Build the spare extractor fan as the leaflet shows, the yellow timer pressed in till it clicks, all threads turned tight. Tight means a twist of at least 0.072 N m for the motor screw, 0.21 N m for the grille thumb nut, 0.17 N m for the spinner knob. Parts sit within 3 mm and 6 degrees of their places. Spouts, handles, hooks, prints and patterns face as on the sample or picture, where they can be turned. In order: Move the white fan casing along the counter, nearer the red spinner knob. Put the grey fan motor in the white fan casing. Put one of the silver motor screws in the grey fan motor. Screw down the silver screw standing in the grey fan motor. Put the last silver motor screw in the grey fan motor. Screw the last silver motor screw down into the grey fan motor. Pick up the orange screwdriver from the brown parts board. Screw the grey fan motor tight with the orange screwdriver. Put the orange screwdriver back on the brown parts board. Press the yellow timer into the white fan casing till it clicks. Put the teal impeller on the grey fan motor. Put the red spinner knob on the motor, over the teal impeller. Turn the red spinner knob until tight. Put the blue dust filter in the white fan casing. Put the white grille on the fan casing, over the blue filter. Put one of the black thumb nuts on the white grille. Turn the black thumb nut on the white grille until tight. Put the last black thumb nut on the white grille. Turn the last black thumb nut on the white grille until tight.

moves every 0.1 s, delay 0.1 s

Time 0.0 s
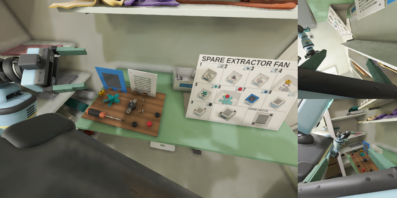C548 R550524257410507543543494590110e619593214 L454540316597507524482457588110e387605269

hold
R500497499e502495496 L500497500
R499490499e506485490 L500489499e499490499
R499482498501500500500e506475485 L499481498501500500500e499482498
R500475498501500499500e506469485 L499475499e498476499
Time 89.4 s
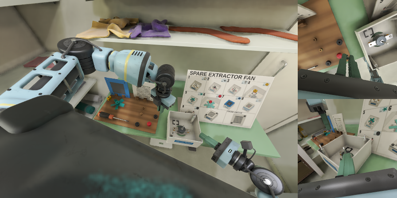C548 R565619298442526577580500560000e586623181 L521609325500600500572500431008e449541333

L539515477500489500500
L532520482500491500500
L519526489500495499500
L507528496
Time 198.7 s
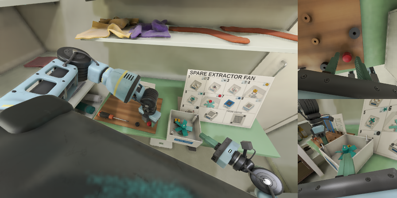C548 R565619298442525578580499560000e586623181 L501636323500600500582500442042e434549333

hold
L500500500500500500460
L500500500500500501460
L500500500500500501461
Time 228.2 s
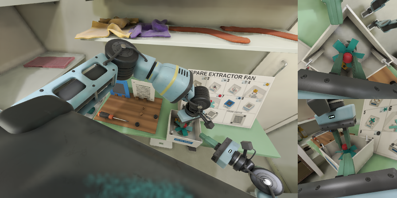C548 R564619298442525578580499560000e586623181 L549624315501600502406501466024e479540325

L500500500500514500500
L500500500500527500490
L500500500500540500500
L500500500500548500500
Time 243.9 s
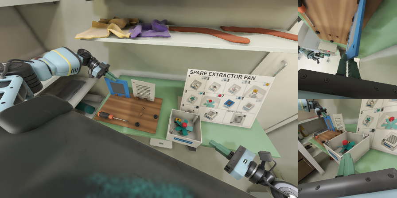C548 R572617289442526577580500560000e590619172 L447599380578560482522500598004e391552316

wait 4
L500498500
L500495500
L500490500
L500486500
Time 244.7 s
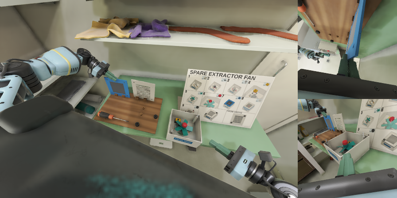C548 R572617289442526577580500560000e590619172 L447597380578560482522500598003e391551316

L500484500
L500485499
L499487494
L498491488
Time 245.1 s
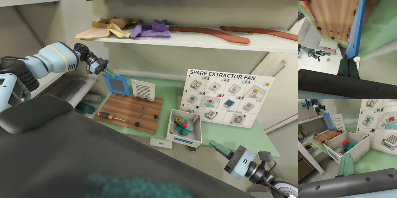C548 R572617289442526577580500560000e589619172 L447591379578560482522500598003e389549314

L498495481502500499500
L502498477504500498500
L511503474507501497500
L521509472511501495500
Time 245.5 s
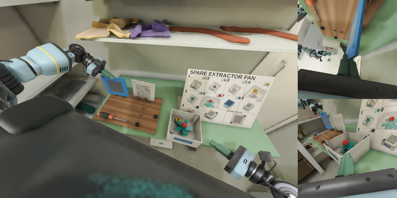C548 R572617289442526577580500560000e590619172 L449591369579559486523493597003e380549306

L527512471515501493500
L530513471516501492500
L532514470517502492500
L533514470517502492500
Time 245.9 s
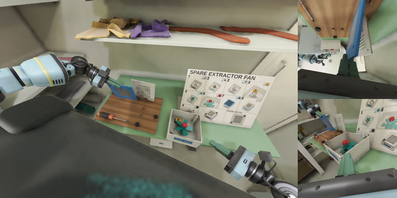C548 R572617289442526577580500560000e590619172 L464597355586551499522464591003e373550297

L533512471517501492500
L533511470517502493500
L534507470517503494500
L536503471517503494500
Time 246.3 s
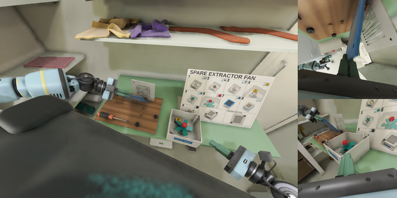C548 R572617289442526577580500560000e590619172 L478601344590543508521442579003e372551295

L538498472517504494500e508504511
L539495471517505495500
L541492472517506496500
L542491471517506497500
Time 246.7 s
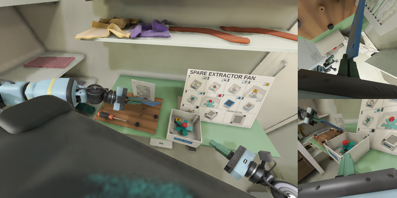C548 R572617289442526577580500560000e590619172 L495600331594533511521422560003e377554301

L543488472517505497500
L544488473516505496500
L544489473516505496500
L544491473515503496500
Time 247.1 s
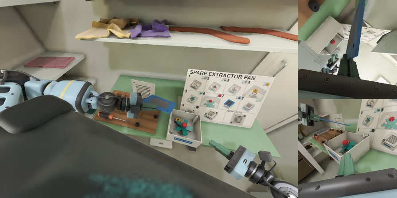C548 R572618289442526577580500560000e590619172 L515595319596526511520409536003e390555315

L542497474514501496500
L540505474514498495500
L536514474513494494500
L533522475512491493500
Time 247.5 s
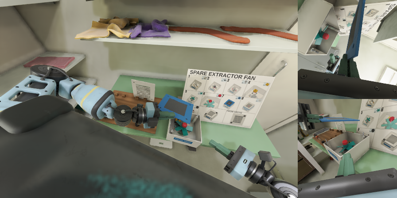C548 R572618289442526577580500560000e589619172 L533597308597516519513402516003e413564326

L529526476511489492500
L525526477510489492500
L518520483508491494500
L511512490505494497500
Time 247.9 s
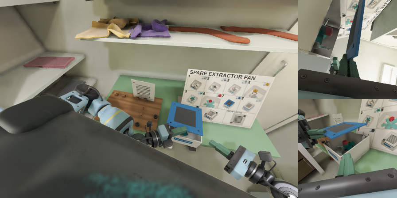C548 R572617289442526577580500560000e589619172 L544608299594502535501400502003e433587322

L505505495
hold
L500501500
hold
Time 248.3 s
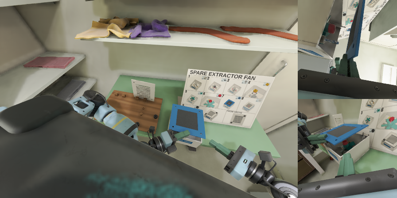C548 R572617289442526577580500560000e590619172 L546609298593500537500400500003e435589321

hold
L501502500
L501505500501500499500
L502508500
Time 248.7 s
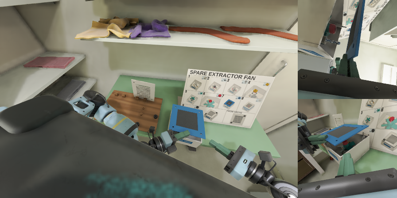C548 R572617289442526577580500560000e590619172 L546610298593500537500400500003e436590321

L502510500
L502509500
L501508500
L500506500499500500500
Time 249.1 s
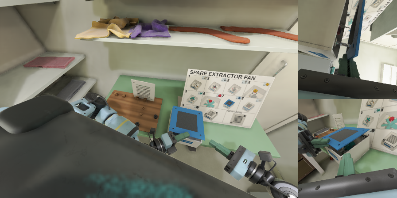C548 R572617289442526577580500560000e590619172 L547614298593499536499400500003e436592320

L500505500498500501500
L500504500497500501500
L500503500497500501500
L500502500498500501500
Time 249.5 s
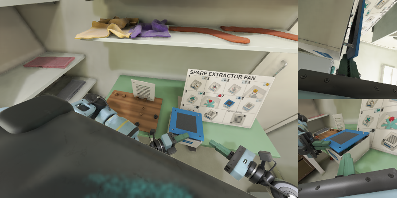C548 R572617289442526577580500560000e590619172 L547616298593502536501400504003e436593319

L500501500
L500500500499500500500
hold
L500500500
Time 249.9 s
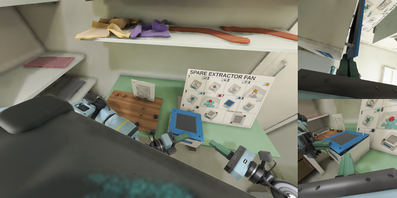C548 R572617289442526577580500560000e590619172 L547617298593504536501400506003e436593319

hold
L500500500500500500510
L500499500500500500506
hold
hold
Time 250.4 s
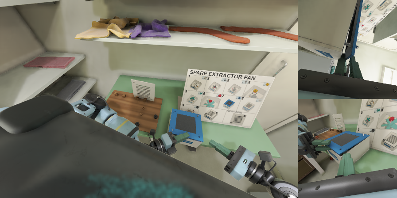C548 R572617289442526577580500560000e590619172 L547617298593504536501400506008e436593319

hold
L498500499
L495500498
L491500495
L487499493
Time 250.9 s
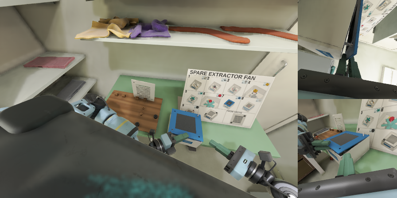C548 R572617289442526577580500560000e589619172 L544617296593504536501400506008e434593319

L485499493
L484499495499501500500
L484497498495504501500
L484495501492507502500
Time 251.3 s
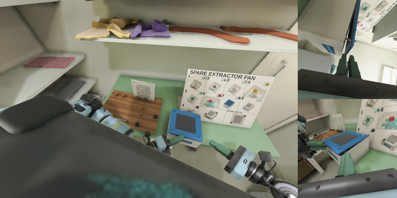C548 R572617289442526577580500560000e589619172 L538616294594505535502400508008e427591319

L483494505490509503500
L483492508488511503500
L483491509486512503500
L482491510486512503528
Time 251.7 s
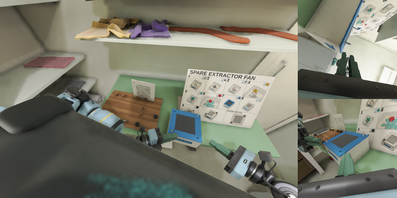C548 R572617289442526577580500560000e590619172 L531613296597513520508403524008e413578322

L480491512486510504500
L478491516486508505500
L475492522486506506500
L473493528486503508500
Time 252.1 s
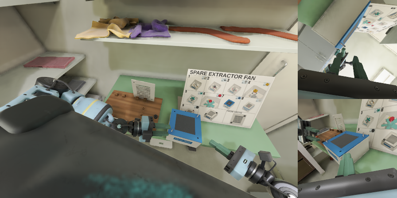C548 R572617289442526577580500560000e589619172 L521609303598522502519412543036e397567317

L471493532486501509500
L470494535485499509500
L468497538485497510500
L468498539485496510500
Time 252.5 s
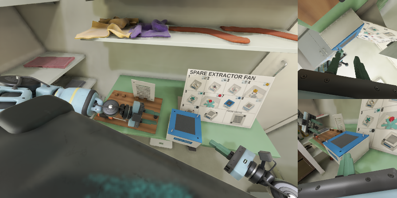C548 R572617289442526577580500560000e590619172 L506606319593536496530429564036e384560309

L468498540486495509500
L468500540486494508500
L467501540486494508500
L466501539485495507500
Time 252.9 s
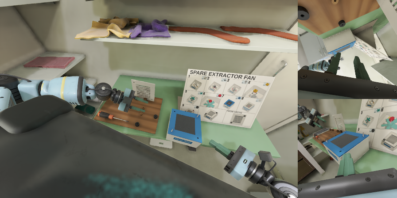C548 R572617289442526577580500560000e590619172 L493605335589545495532447578036e380556304

L465502538484496507500
L465503536484497507500
L465503534484498506500
L465504533483498505500
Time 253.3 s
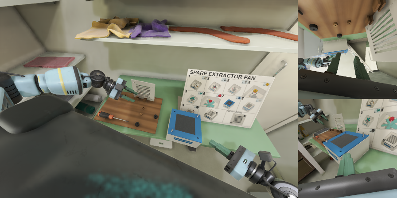C548 R572617289442526577580500560000e590619172 L477606351585552488531471591036e380555306

L466504532483499505500
L469503529485500505500e517501516
L477502521489500503500e514500513
L486501513493499502500
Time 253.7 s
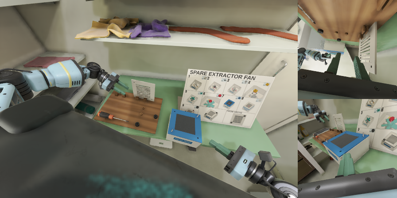C548 R572617289442526577580500560000e590619172 L463606364582553476531495595036e387556312

L493502506
hold
hold
hold
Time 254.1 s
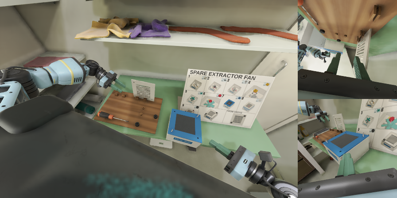C548 R572617289442526577580500560000e590619172 L460607366581553475530500595036e388556312

hold
L502500504
L504500510
L508500519
L511500525
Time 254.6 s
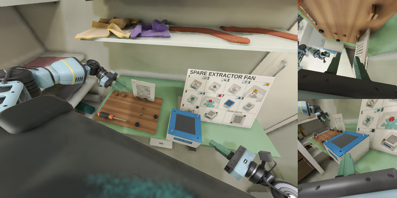C548 R572617289442526577580500560000e590619172 L461607370581553475530500595036e392557316

L513501526
L513502524501500501500
L514504515
L515505506500499500482
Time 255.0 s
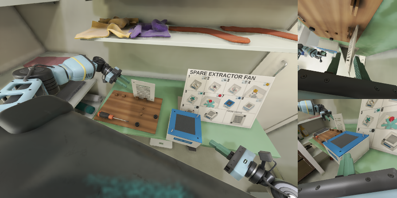C548 R572617289442526577580500560000e589619172 L467607381581554475530499595036e403560323

L514507500500499500500
L513506497
L510505497
L506503498
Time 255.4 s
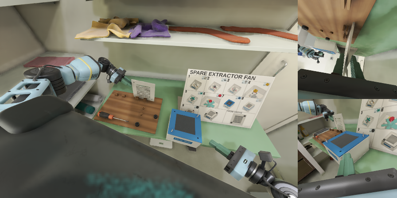C548 R572617289442526577580500560000e590619172 L472610380581553475530500596018e405561323

L503501499
hold
hold
L500500500500500500482
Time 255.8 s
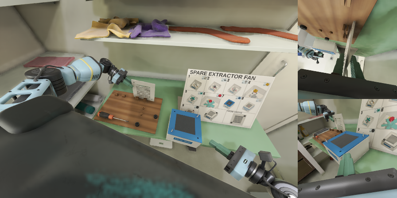C548 R572617289442526577580500560000e590619172 L473610380581554475529499596018e405561323

hold
hold
hold
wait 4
L500498500
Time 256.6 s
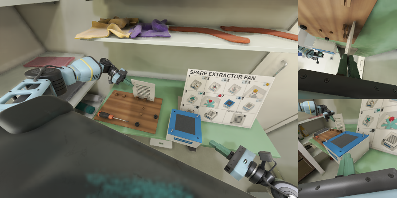C548 R572617289442526577580500560000e590619172 L474610380581554475529499596005e405561323

L500495500
L500491500
L500487500
L500485500
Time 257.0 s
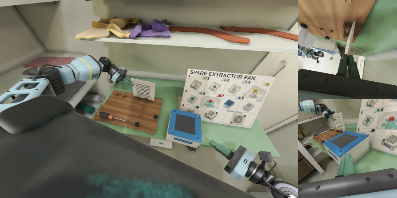C548 R572617289442526577580500560000e590619172 L473607380581554475529499596005e404560323

L500485499
L498487495e492490497
L497489489
L496491482501501499500
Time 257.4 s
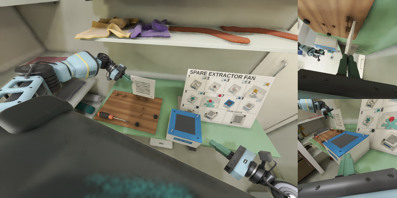C548 R572617289442526577580500560000e590619172 L473601378581554476529499596005e400556322

L497494475502502498500
L504491468504504496500
L511488462507507495500
L518486458510509493500
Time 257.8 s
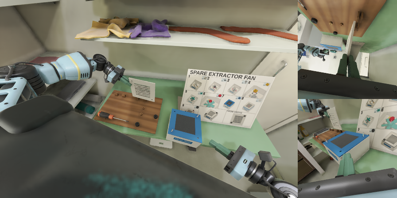C548 R572617289442526577580500560000e590619172 L475597364582552474535491593005e390554315

L522487456512510492500
L525488457513509491500
L528490459513508491500
L532493461513507491500e497499497
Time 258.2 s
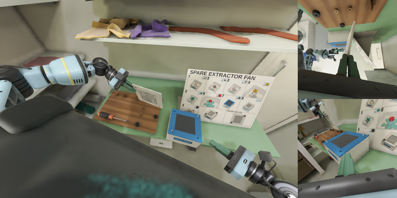C548 R572617289442526577580500560000e590619172 L486593345584547473545468584005e384554310

L536495464514505490500
L536498468515503490500
L535501470515502490500
L534503474515501491500
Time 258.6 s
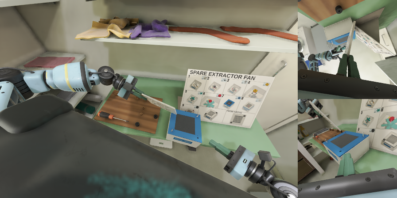C548 R572618289442526577580500560000e590619172 L502592331589541479543444571005e386556311

L532505478515499491500
L530506481515498491500
L528508483516497491500
L525508485516496491500
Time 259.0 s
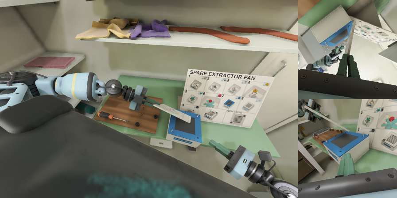C548 R572618289442526577580500560000e590619172 L516595322594533490533424556005e391560315

L522508486515495491500e524486519
L518508489515495492500e527484520
L515509492515494493500e526494517
L511512494515493494500e523505512
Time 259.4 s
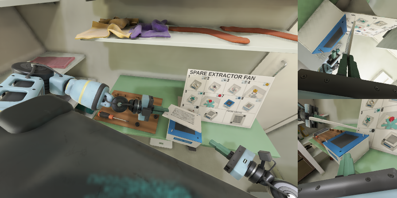C548 R572618289442526577580500560000e589619172 L525599317597522504519409538005e402555323

L508512495516492494500e520513508
L507511496515492494500
L507513496515492494500
L506511496515493494500
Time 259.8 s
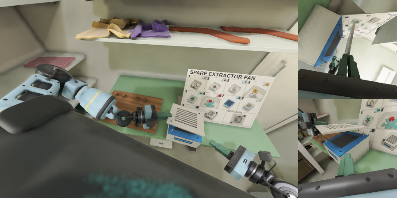C548 R572618289442526577580500560000e590619172 L528605315597511520507402516005e411563326

L505510496513494494500
L504507497509495495500
L503504498506497497500
L501502499
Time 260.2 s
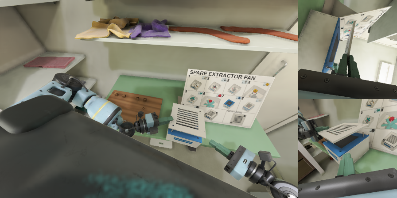C548 R572618289442526577580500560000e590619172 L530608314596500528500400500005e416571325

L500500500501499499500
L500500500
L500500499500500500500
hold
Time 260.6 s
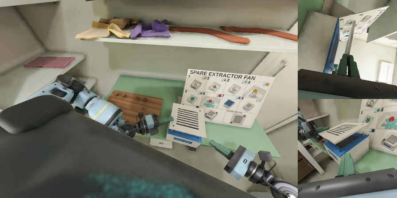C548 R572618289442526577580500560000e590619172 L530608314596500528500400500005e416572325

L500500500
L500502500
L501505499
L501508499
L501511499501500500500
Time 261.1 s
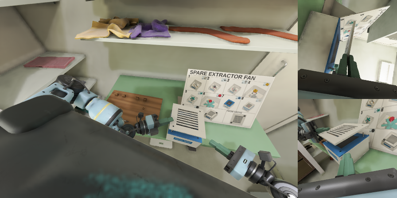C548 R572618289442526577580500560000e590619172 L530610314596500528500400500005e417573325

L501510499e505504501
L500508499
L500505500500500501500
L500504499501500502500
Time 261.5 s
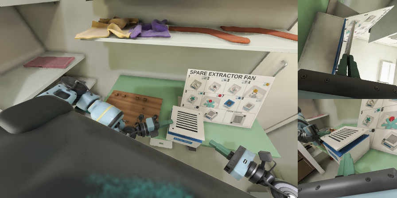C548 R572617289442526577580500560000e589619172 L530614313596501528501400499005e418574325

L500503499501500503500
L500502500501500504500
L500500500501500503500
L500500500
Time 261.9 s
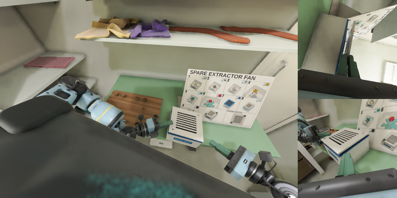C548 R572617289442526577580500560000e590619172 L530615313596505528506400498005e419573325

hold
L500500500500500500500
hold
hold
L500499500500500500510
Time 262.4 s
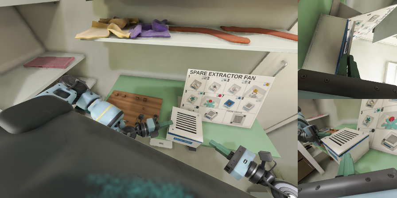C548 R572617289442526577580500560000e590619172 L530615313596506528507400498005e419573326

L500499500500500500506
hold
hold
hold
